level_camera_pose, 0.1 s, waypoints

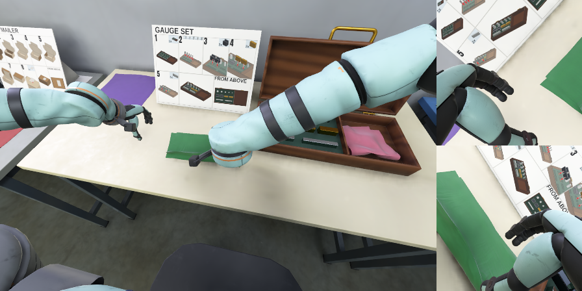R -11 422 306, -1 100 9, -14 -9 99, 60, tips 12 3 105, 18 76 105, 3 76 105. L -246 402 369, 0 100 0, -20 0 -98, 56, tips 13 -5 104, 18 -74 105, 3 -74 105. Base. Head 11 46. Camera 514, -2 80 60, 100 3 0
R497606326499600509486491599060t500500500i500500500m500500500 L438600342500600500480500402056t500500500i500500500m500500500 B500500500 E500500

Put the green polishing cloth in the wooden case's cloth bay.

R496606327499600509486491599060 L438601343501600500480501402057 B500518500 E497500
